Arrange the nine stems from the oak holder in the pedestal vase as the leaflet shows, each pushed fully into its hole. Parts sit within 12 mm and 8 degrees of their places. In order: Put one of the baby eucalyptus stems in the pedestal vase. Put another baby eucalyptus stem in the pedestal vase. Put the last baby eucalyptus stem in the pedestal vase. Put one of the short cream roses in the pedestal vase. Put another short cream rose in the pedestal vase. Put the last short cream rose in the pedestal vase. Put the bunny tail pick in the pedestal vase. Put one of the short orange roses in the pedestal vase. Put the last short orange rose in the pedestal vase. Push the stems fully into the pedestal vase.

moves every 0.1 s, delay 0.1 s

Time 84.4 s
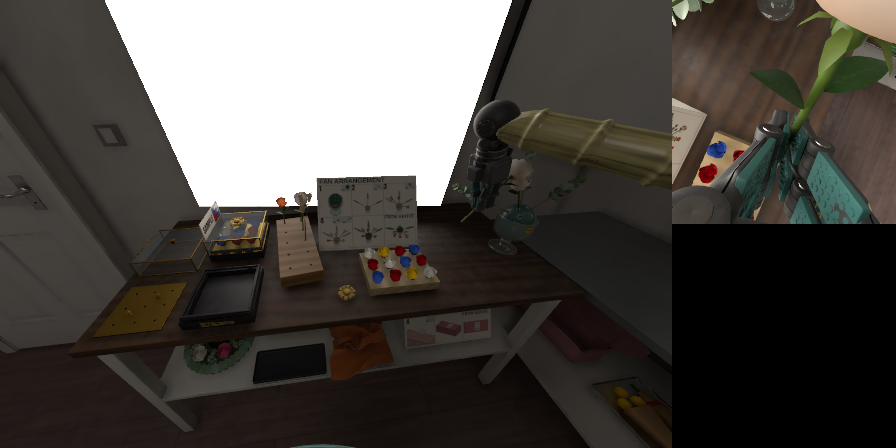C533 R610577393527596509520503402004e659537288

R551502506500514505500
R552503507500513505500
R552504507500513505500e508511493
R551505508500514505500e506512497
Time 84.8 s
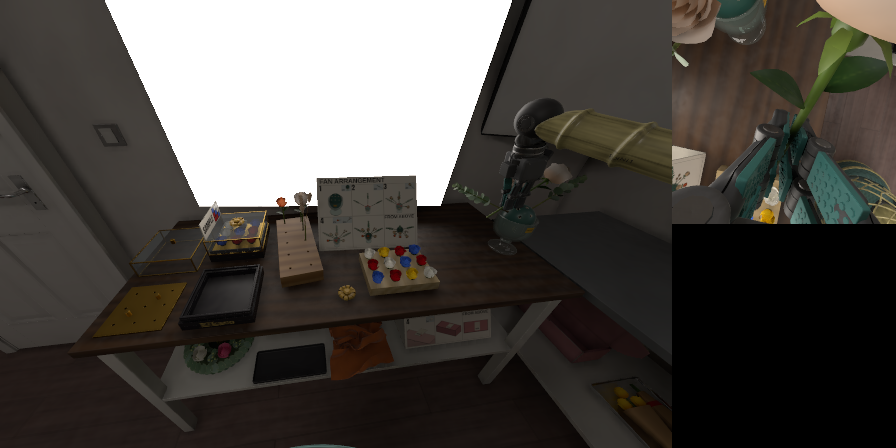C533 R633579396519598503499504400004e663541282

R551505509500514505500
R550506509501513505500
R550506509501513505500
R550507510501513505500
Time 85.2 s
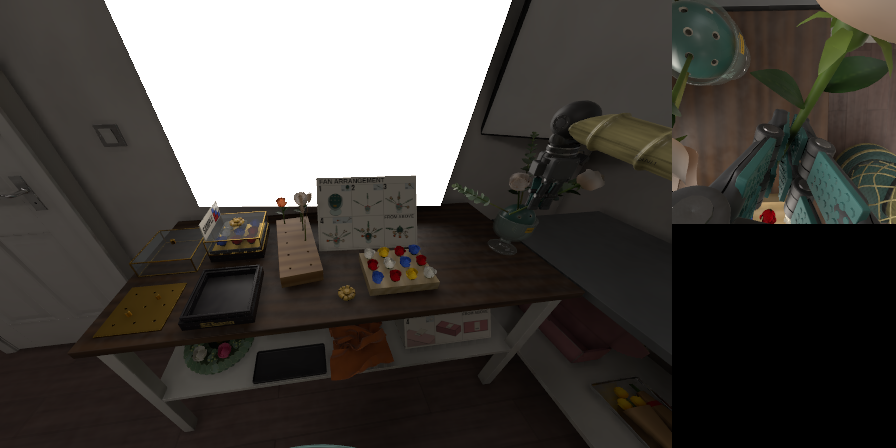C533 R657581399510600500478502403004e665546282

R549509512501513504500
R548511512502513504500
R548511513502512504500
R548513514502512504500
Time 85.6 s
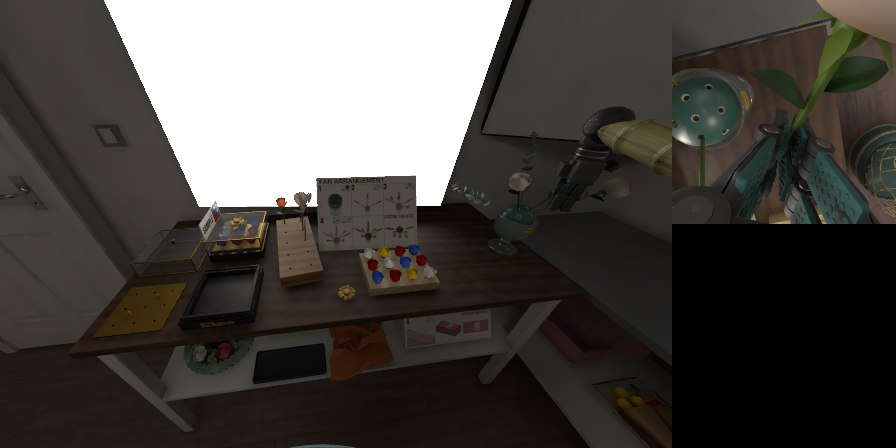C533 R679586403501600500458500409004e664548286

R545516516502512504500
R540518517502510503500
R532519517502508502500
R520517516502506500500
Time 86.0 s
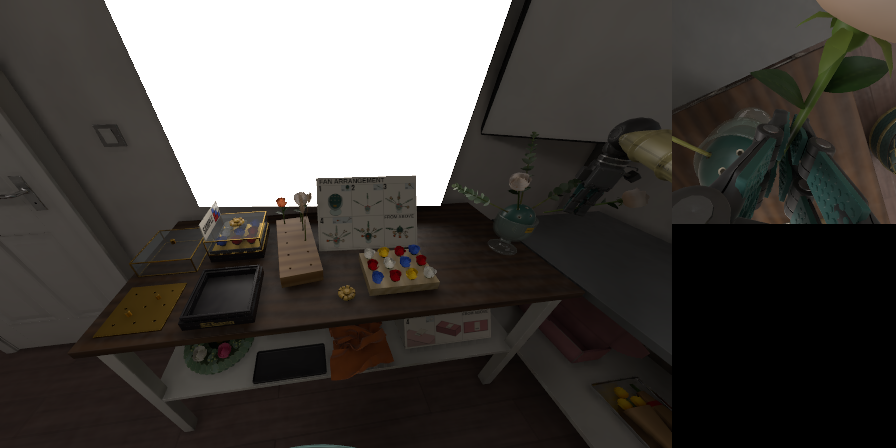C533 R700593409493600503443498418004e657553298

R509514514502503499500
R502507508
R498502503
hold
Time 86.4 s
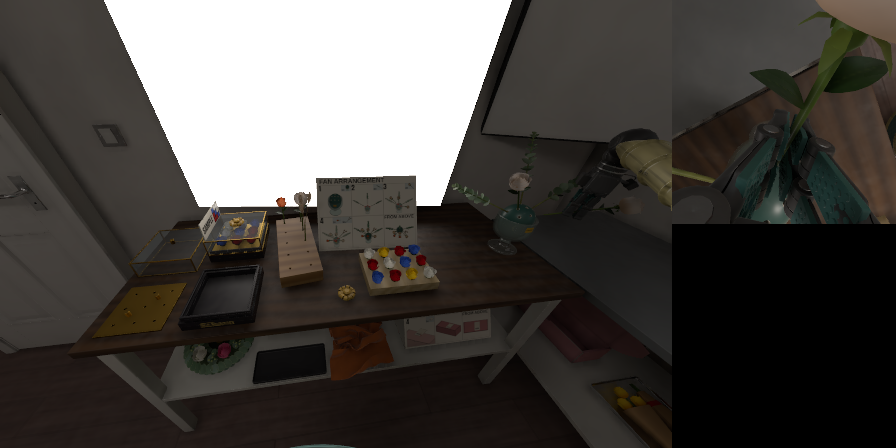C534 R706599414492600505439499421004e650557308

hold
hold
hold
R498498500
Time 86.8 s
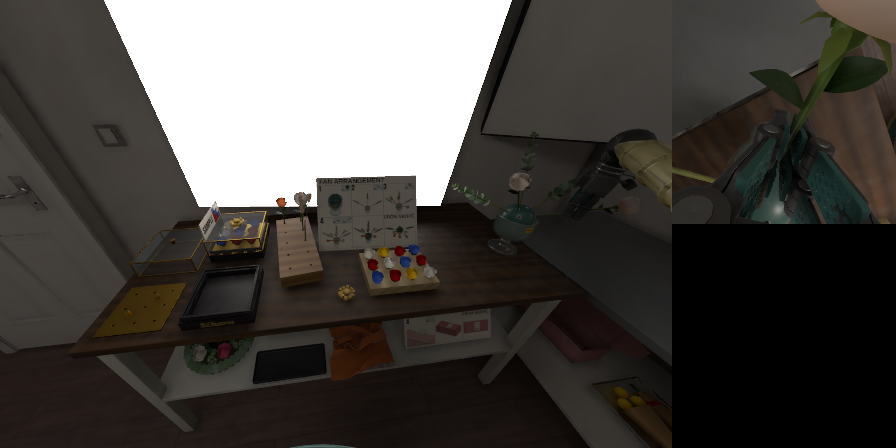C533 R706599415493600505439500421004e650557308

R498497500
R498498500
hold
R499499500
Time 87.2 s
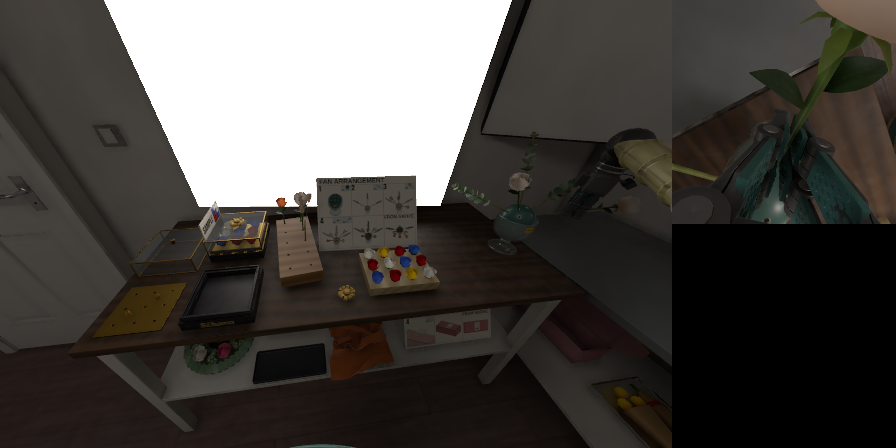C533 R706599415493600505439500421004e650557308

hold
R498500500
R495502502
R494504503500500501500
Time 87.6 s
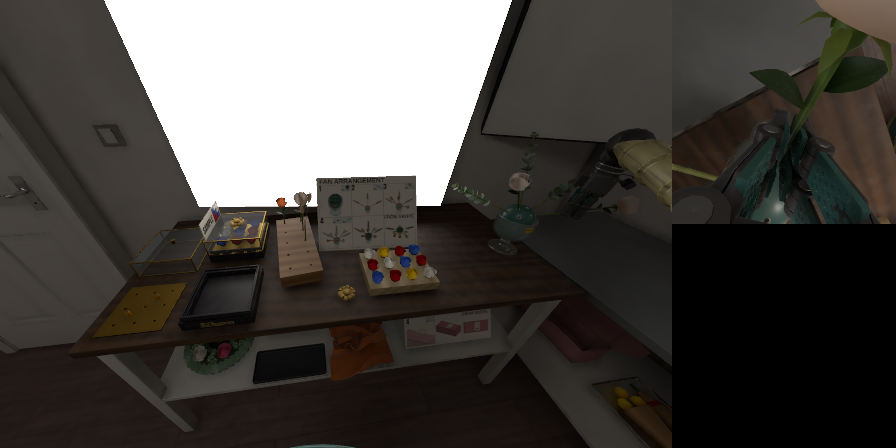C533 R705599415493600505439500421004e650557308

R493505503
R494504503
R496501501501501500500
hold
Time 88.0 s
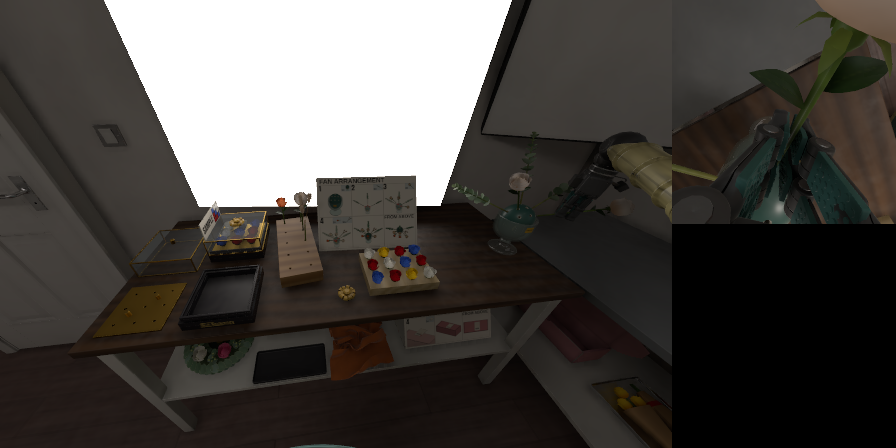C533 R703602416492600505439499421004e650558308

hold
R499498500
hold
hold
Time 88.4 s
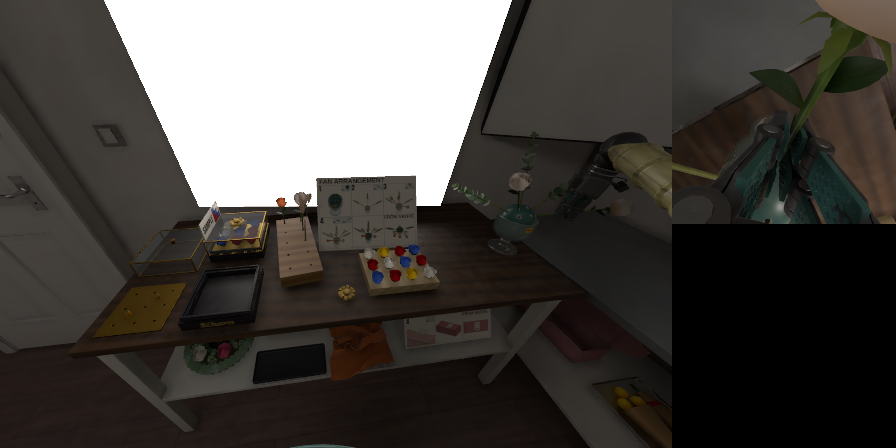C533 R703602416492599506438500421004e651558307

hold
R500499499
hold
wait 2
R497500501
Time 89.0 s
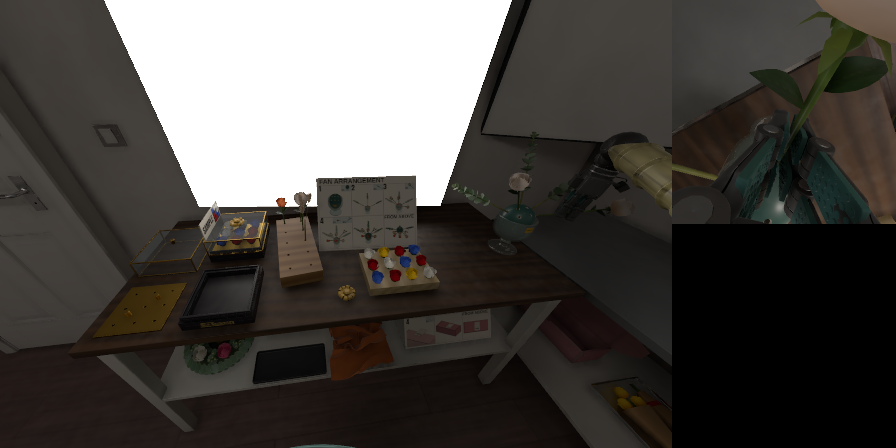C533 R703602416492599506438500421004e651558307

R495501502
R492503504
R490504506
R488505508
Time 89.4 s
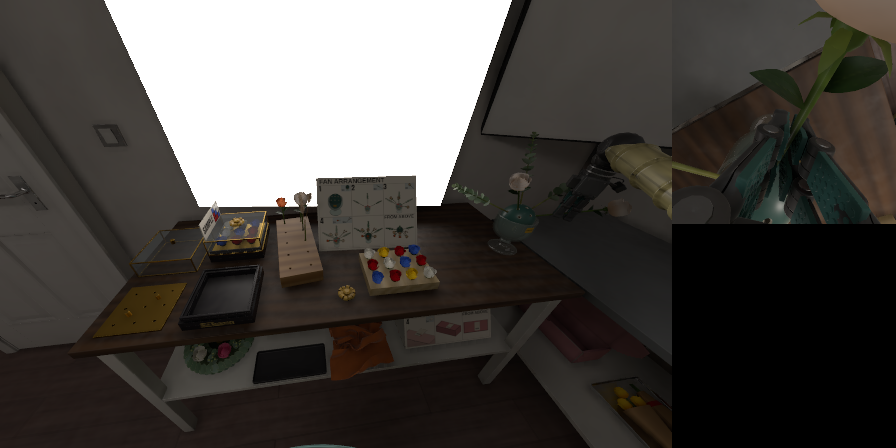C533 R701603417492599506438500421004e651558307

R488505508
R490505507
R493504505
R494502503
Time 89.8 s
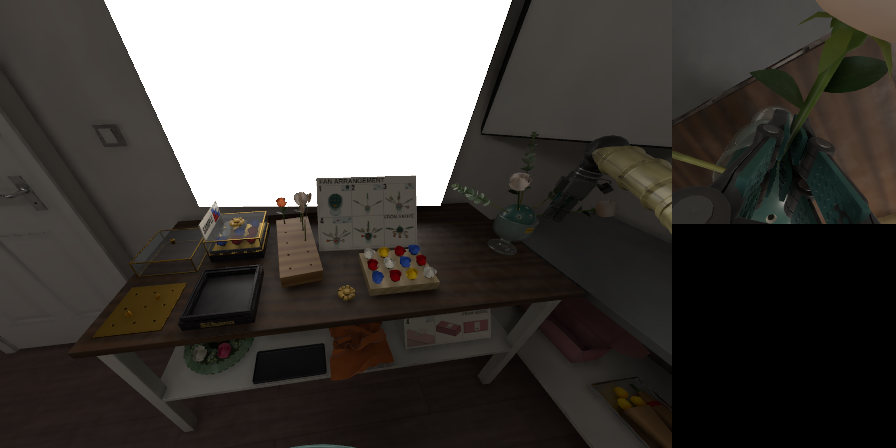C533 R697605421492599506438500421004e650559309

R496501502
R497501501
hold
R497500501
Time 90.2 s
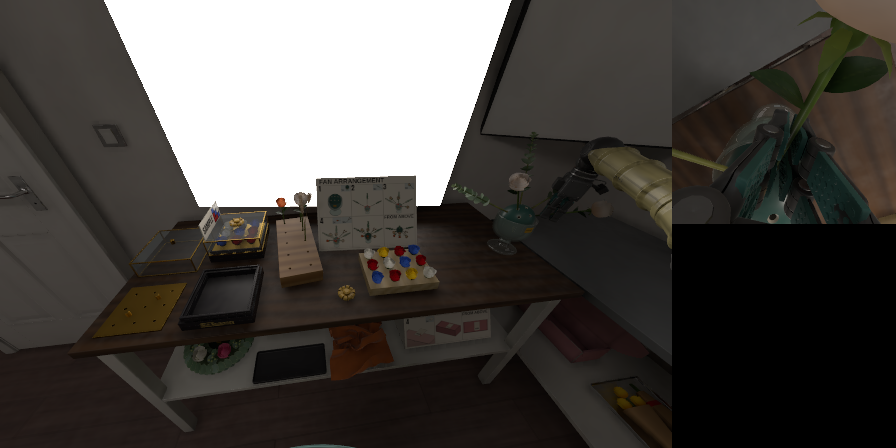C533 R696606422492599506438500422004e650560309

hold
R497500501500499500520
hold
hold
hold
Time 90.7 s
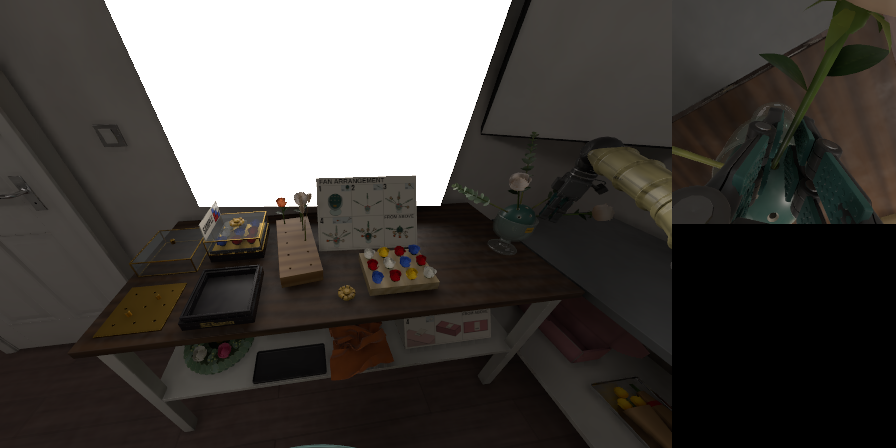C533 R695606422492599506438500421023e650560309

hold
hold
hold
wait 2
R500500500
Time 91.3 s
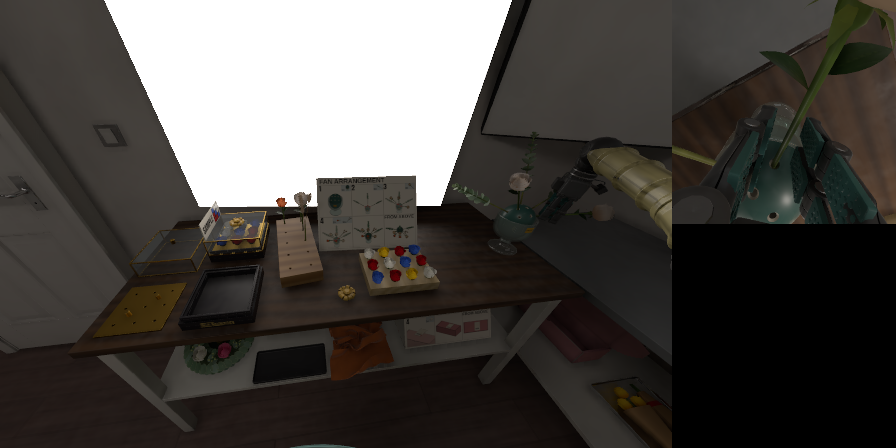C533 R695606422492599506439500421026e650560309

R500500499
hold
hold
hold
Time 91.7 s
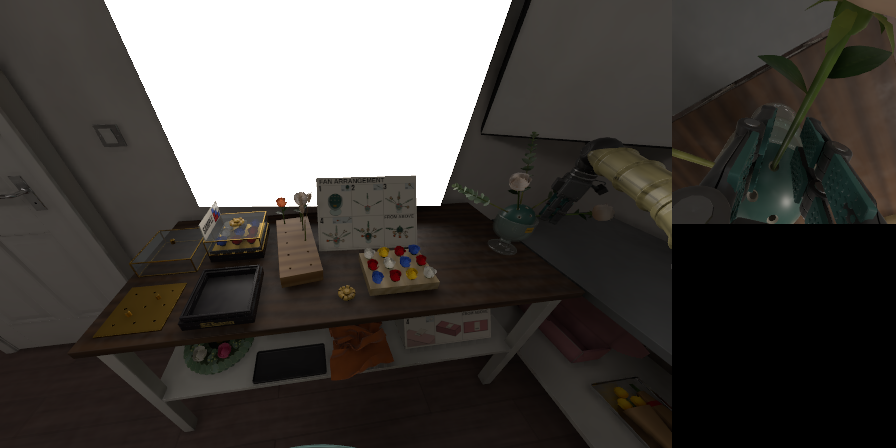C533 R695606422492599506439500421026e650560309

R500489500
R500479499
R499472497
R498471495500499500500
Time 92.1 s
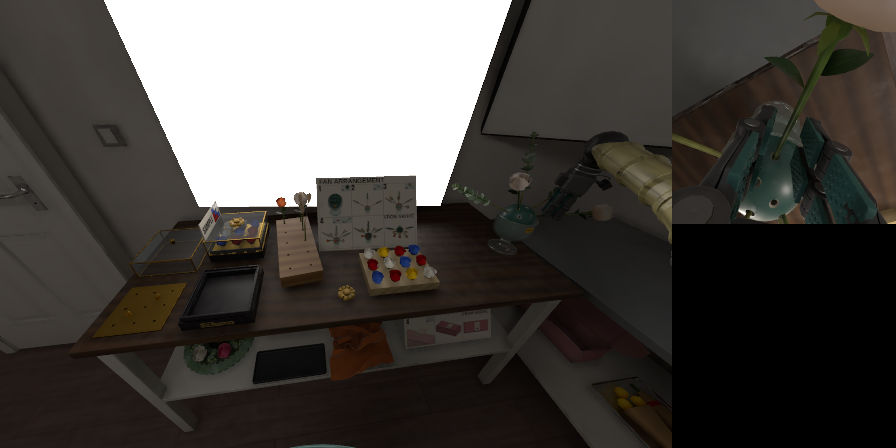C533 R696601421492599506439500421026e649558310

R492474490500497501500
R484479483500494502500
R474482475500490502500
R464486471500487502500
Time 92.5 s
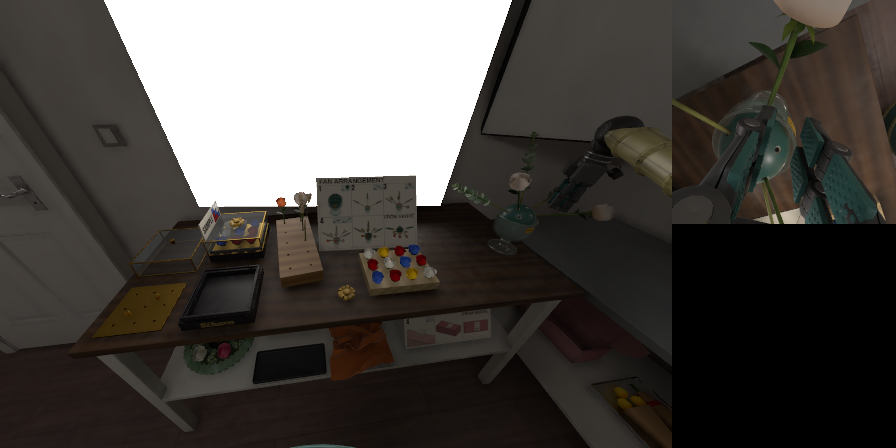C533 R691591416490599506444499417026e653553304

R457490470501485502500e529503459
R454494471501483502500
R453498474501482501500
R451499477501482500500
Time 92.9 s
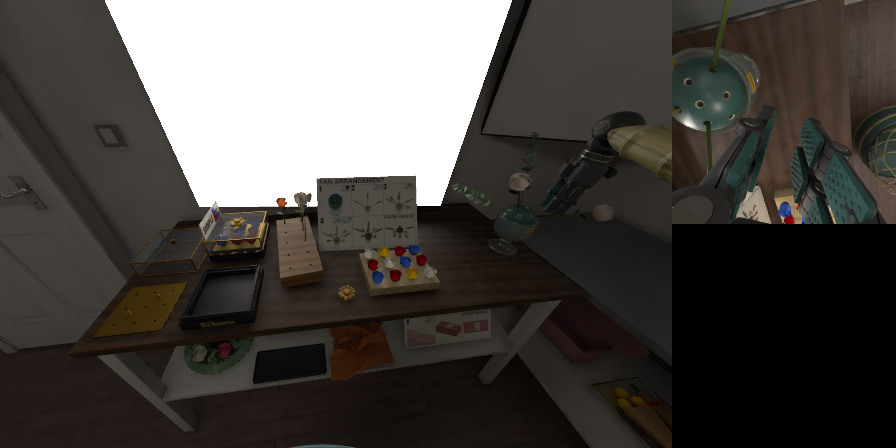C533 R672587404488599505465500406026e665553285

R450500479502482499500
R449502481502482498500
R449504484502482498500
R448505487503482497500
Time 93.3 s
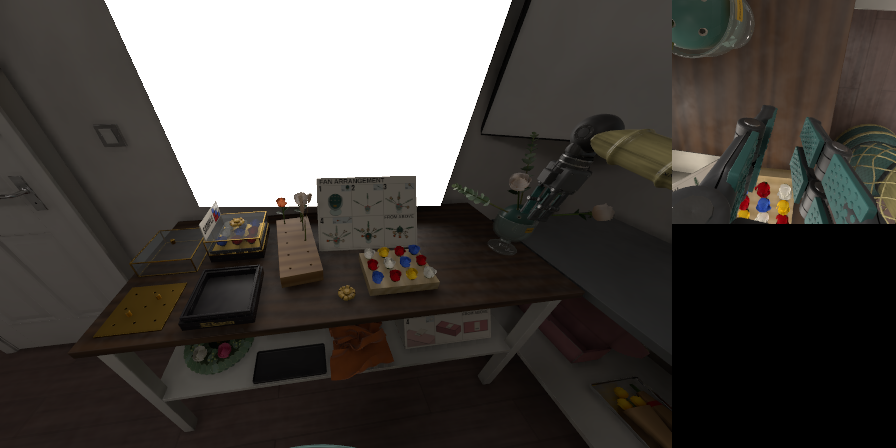C533 R650588395490599505492504400026e670553276

R447505489503482496500
R447505490503483495500e499501503
R446506493504483494500
R446507495504484494500
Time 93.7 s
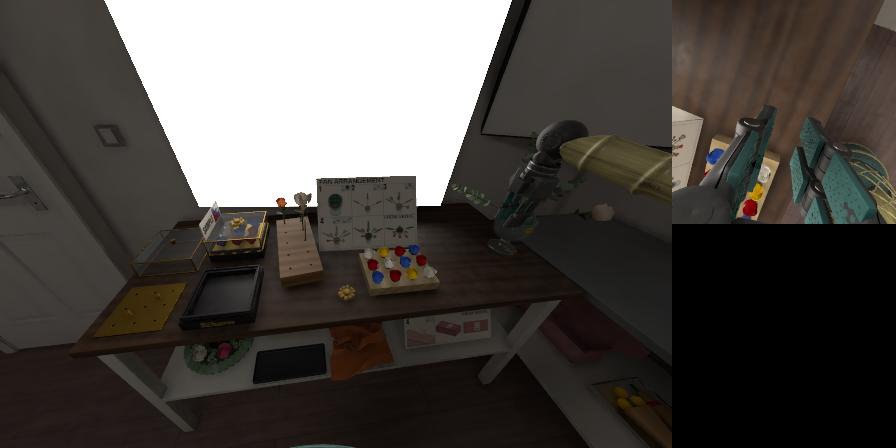C533 R628590391496600509518509402026e671553274

R447507496504485494500
R447507498504485494500
R447507500504485493500e489496520
R447507501505486493500
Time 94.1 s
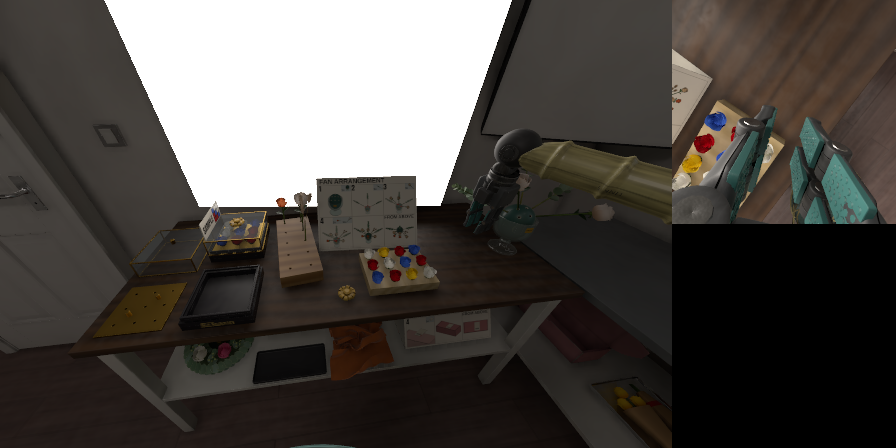C533 R605593390504599515542512410026e667551280

R447508501505488493500
R447508502505488493500
R447508504506489493500e479493528
R447508504506490493500e477494530
